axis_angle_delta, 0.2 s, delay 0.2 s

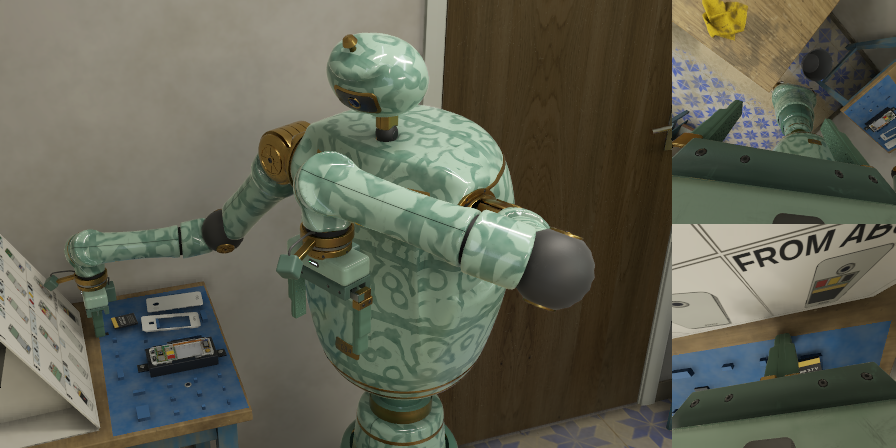R 316 -618 13, 0 -1 -100, -38 -92 1, 0. L 367 185 436, 0 0 -100, 0 -100 0, 110. Base. Camera 1017 880 1074, -62 -64 -45, -72 69 -1

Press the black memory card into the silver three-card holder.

right position: 1.4 2.9 -0.6; rotation: 0.98 -0.18 -0.05 0.5; gripper: 0.0
left position: 0.1 -0.1 0.0
base: 0.0 0.0 0.0
